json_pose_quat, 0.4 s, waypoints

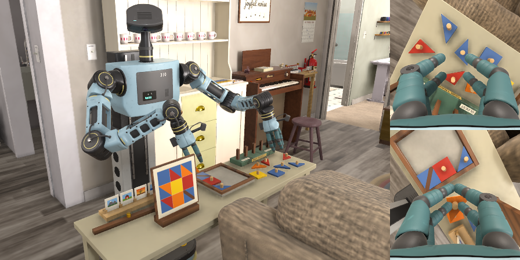R 464 -77 909, 20 33 -92, 85 -52 0, 0, tips 19 -8 130, 19 6 130, -19 12 131, -19 -12 131. L 533 365 875, 31 18 -93, 50 -87 0, 31, tips 19 24 131, 19 -23 131, -19 -23 131, -19 23 131. Base. Camera 1298 -841 1407, -70 64 -31, 68 74 0
{"right": {"position": [0.464, -0.077, 0.909], "rotation": [0.098, -0.855, -0.478, -0.173], "gripper": 0.000, "thumb": [0.019, -0.008, 0.130], "index": [0.019, 0.006, 0.130], "middle": [-0.019, 0.012, 0.131], "ring": [-0.019, -0.012, 0.131]}, "left": {"position": [0.533, 0.365, 0.875], "rotation": [0.049, -0.950, -0.255, -0.176], "gripper": 0.031, "thumb": [0.019, 0.024, 0.131], "index": [0.019, -0.023, 0.131], "middle": [-0.019, -0.023, 0.131], "ring": [-0.019, 0.023, 0.131]}, "base": [0.000, 0.000, 0.000]}

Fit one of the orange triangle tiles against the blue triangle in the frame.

{"right": {"position": [0.507, 0.010, 0.883], "rotation": [0.123, -0.785, -0.586, -0.161], "thumb": [0.019, -0.006, 0.129], "index": [0.019, 0.002, 0.129], "middle": [-0.019, 0.006, 0.129], "ring": [-0.019, -0.006, 0.129]}, "left": {"rotation": [0.048, -0.950, -0.254, -0.175], "thumb": [0.019, 0.023, 0.131], "index": [0.019, -0.024, 0.131]}}
